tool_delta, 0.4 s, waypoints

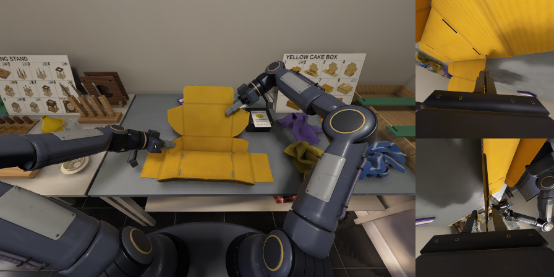R 82 416 499, -78 56 -27, 1 -42 -91, 34. L -154 527 408, 66 64 38, -67 29 68, 2. Base. Head 0 50. Camera 592, 0 77 64, 100 0 0

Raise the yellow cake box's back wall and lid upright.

R500500500500500500466 L503500502500502500498 B500500500
